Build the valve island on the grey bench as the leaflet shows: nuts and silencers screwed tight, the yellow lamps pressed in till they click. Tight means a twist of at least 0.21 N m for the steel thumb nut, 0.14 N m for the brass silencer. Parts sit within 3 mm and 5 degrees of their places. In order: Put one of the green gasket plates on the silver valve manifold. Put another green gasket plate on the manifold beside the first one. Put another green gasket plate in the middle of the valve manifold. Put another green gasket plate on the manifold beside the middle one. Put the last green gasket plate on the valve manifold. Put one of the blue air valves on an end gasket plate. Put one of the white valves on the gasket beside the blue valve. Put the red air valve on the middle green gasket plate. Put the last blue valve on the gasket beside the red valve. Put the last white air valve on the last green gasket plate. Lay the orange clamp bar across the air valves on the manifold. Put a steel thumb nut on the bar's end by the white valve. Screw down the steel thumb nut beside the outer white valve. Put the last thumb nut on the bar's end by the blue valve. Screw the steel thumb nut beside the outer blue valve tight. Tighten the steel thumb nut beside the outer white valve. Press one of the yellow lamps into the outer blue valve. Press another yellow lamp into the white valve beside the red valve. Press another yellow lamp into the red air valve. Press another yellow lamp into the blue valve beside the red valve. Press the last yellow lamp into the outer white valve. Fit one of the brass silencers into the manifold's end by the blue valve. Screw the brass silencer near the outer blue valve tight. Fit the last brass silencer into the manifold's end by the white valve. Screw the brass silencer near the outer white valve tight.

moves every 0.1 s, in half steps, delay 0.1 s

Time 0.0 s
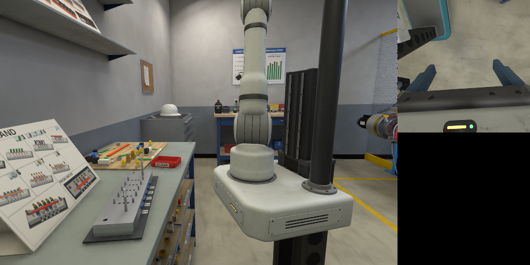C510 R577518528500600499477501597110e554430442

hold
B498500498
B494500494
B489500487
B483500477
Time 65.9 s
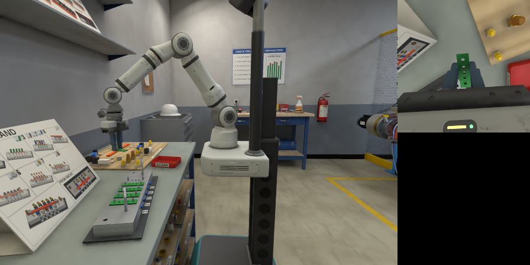C510 R414558471500600500542500591021e485446502

R563480411500468500500
R564484412499466498500
R563488411499466498500
R561506412500468500500
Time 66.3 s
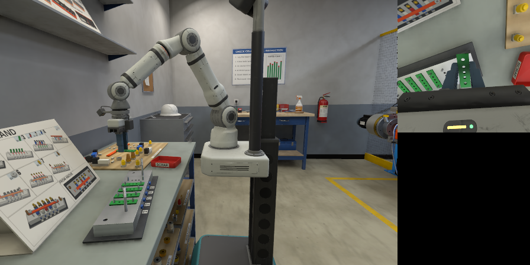C510 R430554450500600501514499599021e493443495

R558528417500470500500
R544556438499476498500
R528572459499484498500
R514566480499492498500
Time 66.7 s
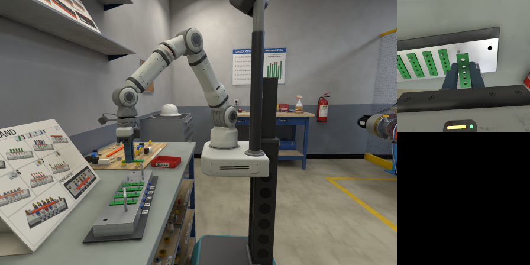C510 R441562434500600501494499600021e495445486

R506548492498496501500
R502524499
R501506502500500500500
hold
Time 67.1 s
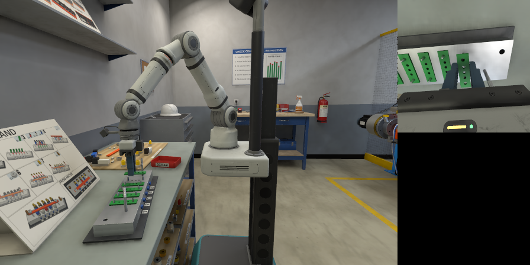C510 R443571432500600500491500600021e492449481

hold
R497508500
R497518500
R497522500
R500518500
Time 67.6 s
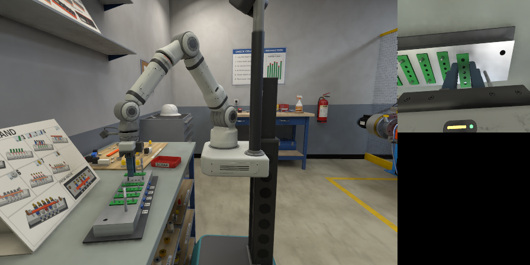C510 R442573432500600501491499600021e491450480

R500518500
R500520500
R500514500
hold
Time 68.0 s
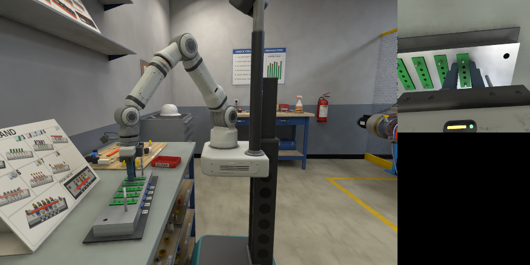C510 R442577432500600501491499600021e490452479

hold
R500502500500500500515
R500502500500500500509
hold
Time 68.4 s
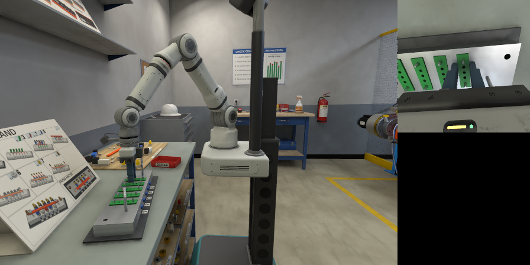C510 R442578432500600501491499600022e489453478

hold
R500490503
R498468504
R494454527500492500500
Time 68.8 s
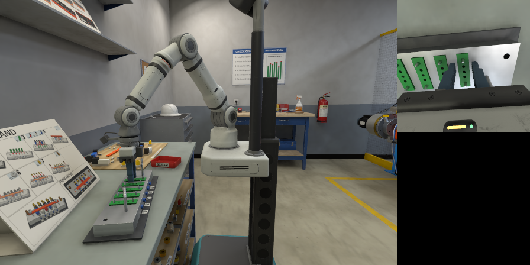C510 R442577432500600501491499600030e490452479

R487460562500480500500
R481476591500470500505
R478490602500468500500
R478498605500468500500
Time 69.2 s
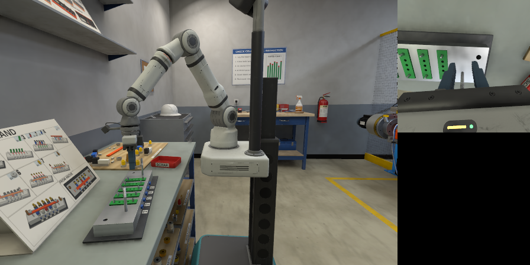C510 R439569447500600500475500597033e492446488

R478502605500466500497
R478502605500466500500
R478500605501466502500
R478500605501466502500
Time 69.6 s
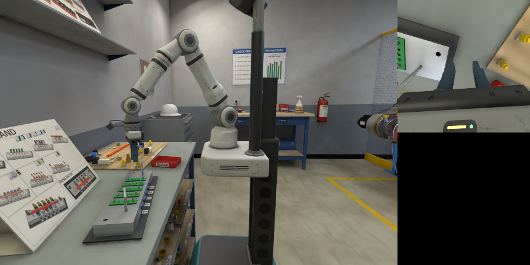C510 R434569469501600499452501588032e491443499

R478500605503466500500
R478500605503468500500
R478500605500468500500
R478500605500466500500
